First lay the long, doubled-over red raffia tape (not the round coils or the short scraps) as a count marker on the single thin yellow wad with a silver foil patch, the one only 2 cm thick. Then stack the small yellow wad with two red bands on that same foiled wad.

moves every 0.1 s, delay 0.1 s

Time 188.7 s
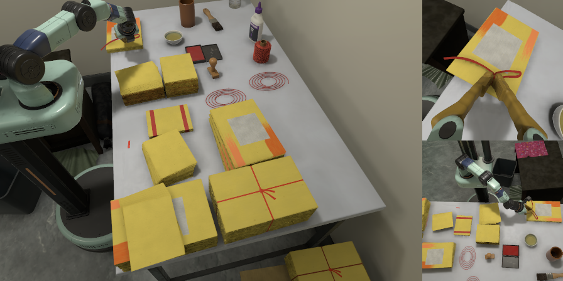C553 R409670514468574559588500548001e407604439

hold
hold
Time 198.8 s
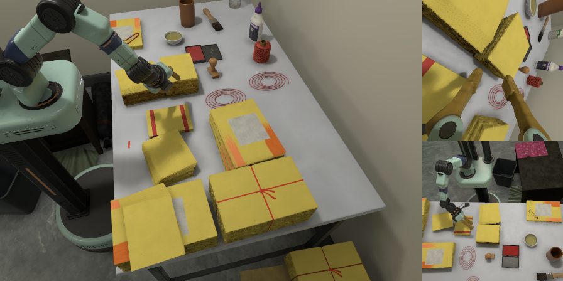C553 R469658424518575564564442550042e425575388

R498516465497489505500
R498512479497493503500
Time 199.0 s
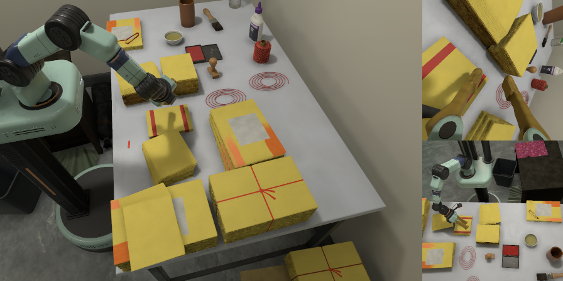C553 R469661415508575566561444556042e429581382

hold
hold
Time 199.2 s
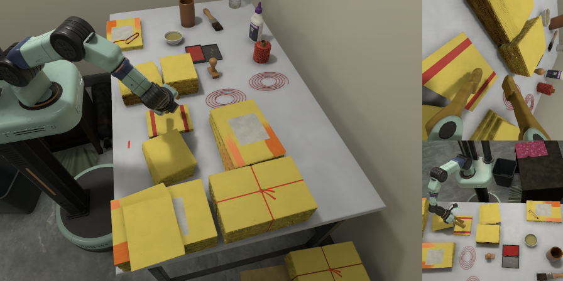C553 R469664410502576565559447561042e430585380

hold
R501500500500500500500
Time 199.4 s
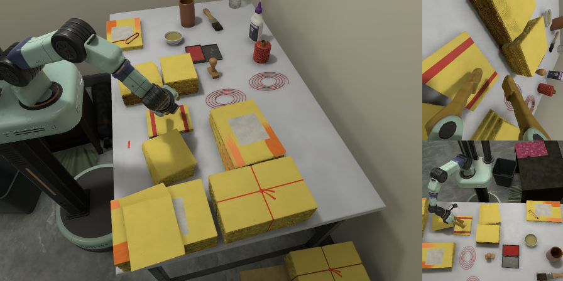C553 R469664409502577564559447561042e430585380

hold
R500500500
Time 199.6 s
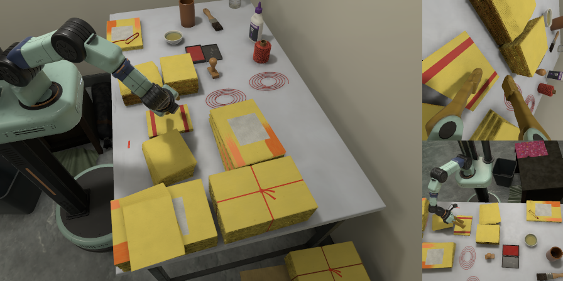C553 R469664409502577564559447561042e430585380

R500503500
R500512500
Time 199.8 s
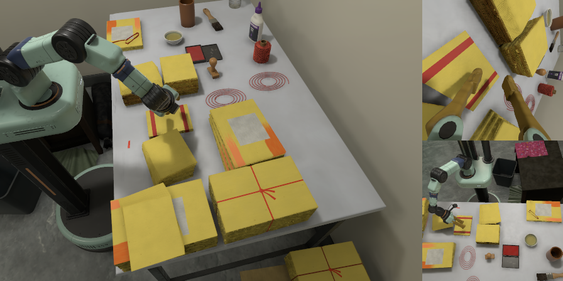C553 R469664409502577564559447561042e430585380

R501520499
R501521499
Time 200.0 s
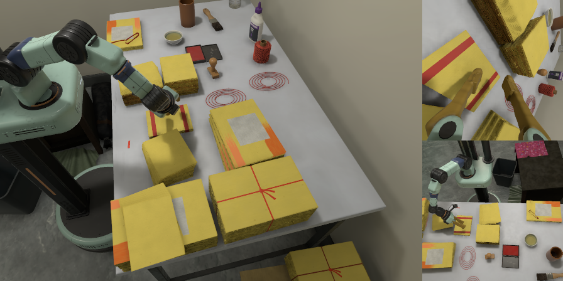C553 R469666409502577564559447561042e431587379

R496517500
R482509500
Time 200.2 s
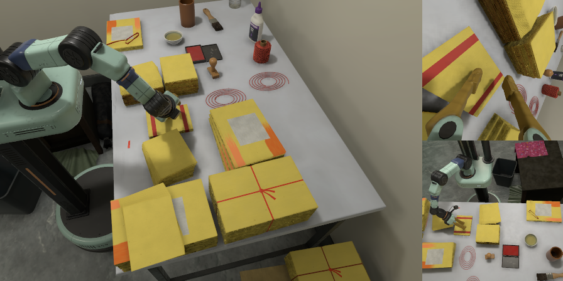C553 R469671409502576564559447561042e432590379

R467504500
R457504500
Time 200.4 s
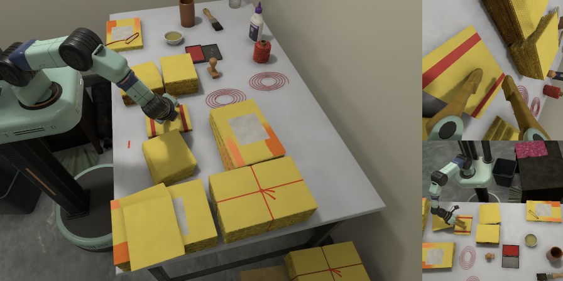C553 R466672409502576564559447561040e432589379

R451504501
R448504501500500501500
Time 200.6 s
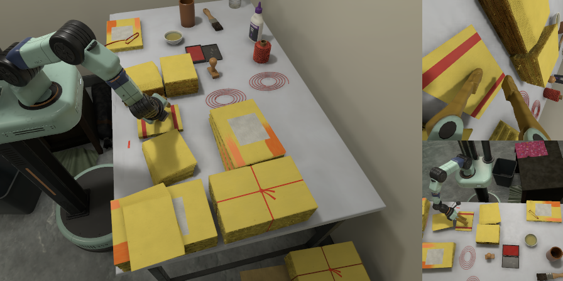C553 R458672409503577564559447561040e429584378

R448504501
R451504501
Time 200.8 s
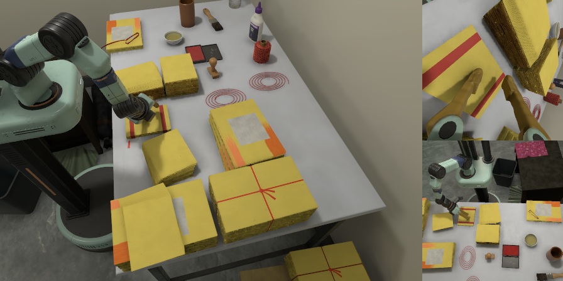C553 R448672409504577564559447561040e427580377

R455503501
R462503501
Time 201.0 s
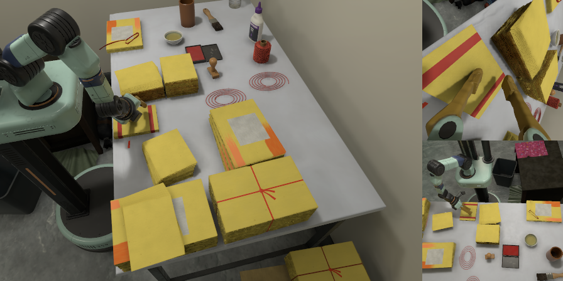C553 R438672409504577564559447560040e424577375

R471500502
R484491501
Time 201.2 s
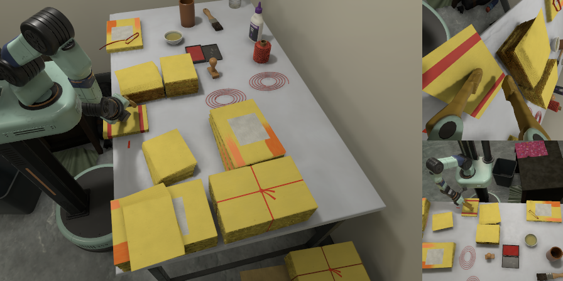C553 R430672409504577564559447560040e422576373

R496482499501500501500
R505482494503500499500
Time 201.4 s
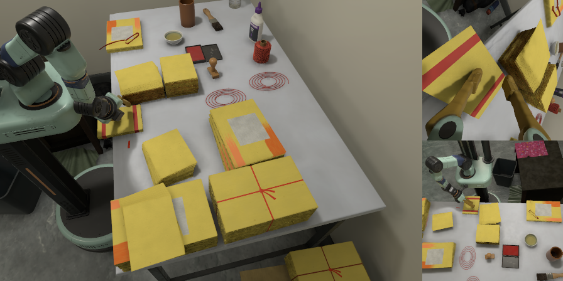C553 R426671409503577564559447561042e421574373

R509487486506499496500
R511492473509498493500
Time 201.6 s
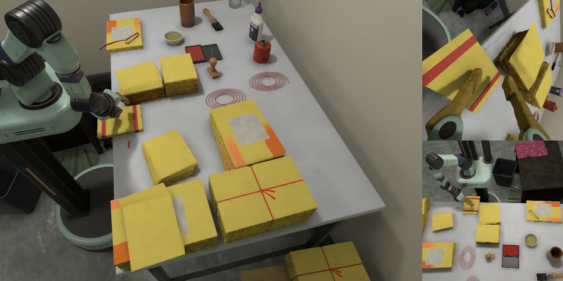C553 R427666408504576565559446560042e418571373

R507495462511498491500
R498499457513498490500
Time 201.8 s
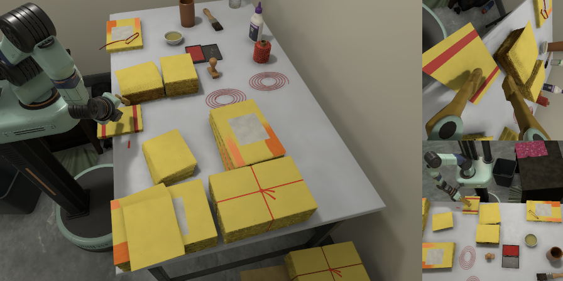C553 R429665403507571570555439557042e416573367

R490503457514498489500
R484507462514499488500
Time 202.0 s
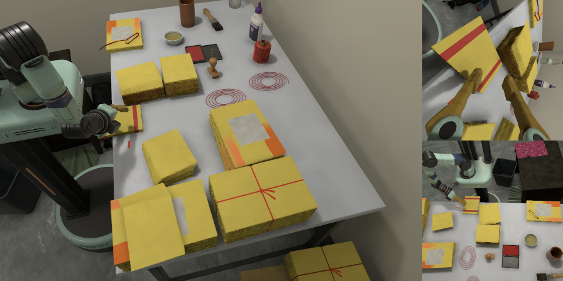C553 R429664394511564576550430551042e413577358

R481510470513499488500
R480511477513500488500
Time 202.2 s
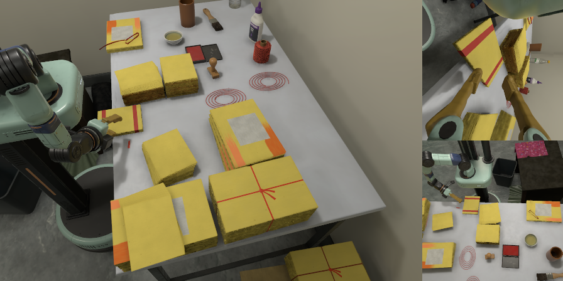C553 R426665385516554583543421544042e408585349

R481512482513500488500
R482513487512500487500
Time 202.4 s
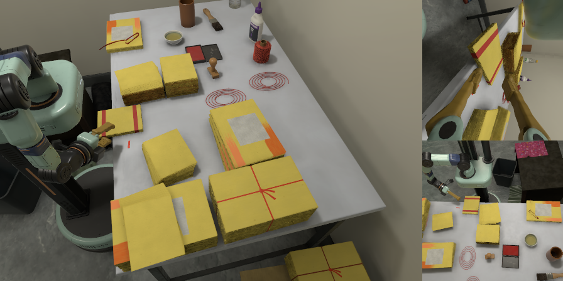C553 R421668380520544588536413535042e403593342

R483514491512500487500
R483515495512500487500
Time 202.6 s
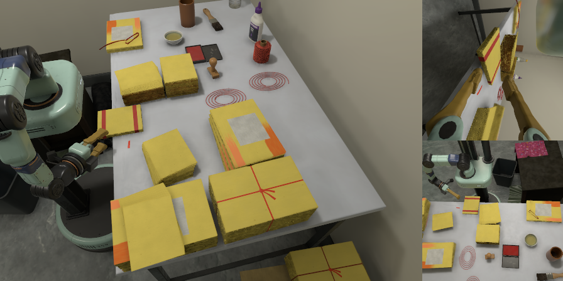C553 R417670377524533591527407527042e398602338

R484515498512500487500
R485513501511501488500
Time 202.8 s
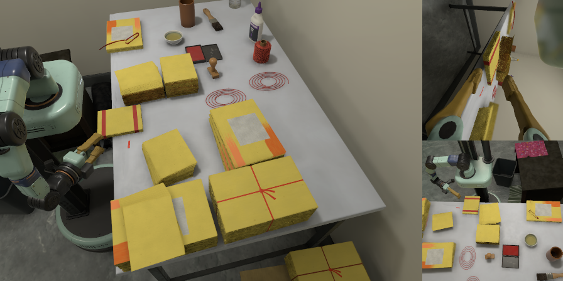C553 R414673375527522594518403518042e394612337

R487511504510501490500
R490509505508500492500
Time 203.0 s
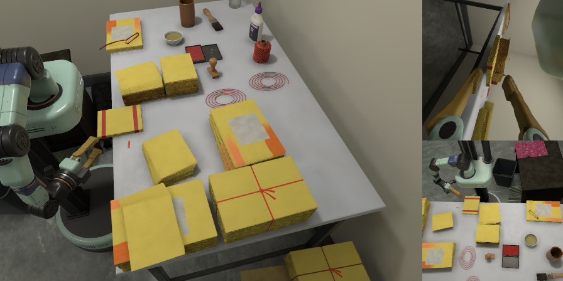C553 R410676375530511595509401509042e390622337

R493507505506500494500
hold
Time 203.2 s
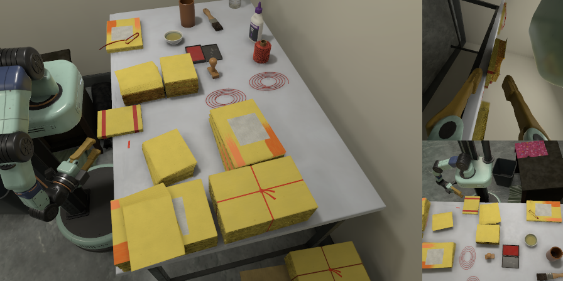C553 R408678377531503595503400502042e388629339

R499501501
hold
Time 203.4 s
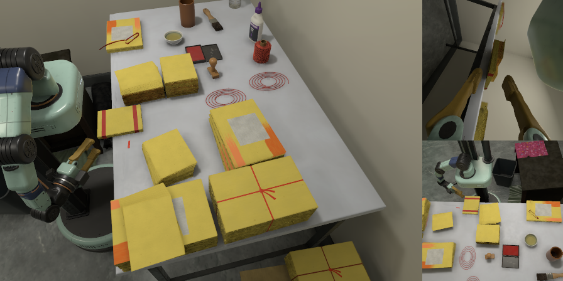C553 R407679377531500595500400500042e387632340

hold
R505500509
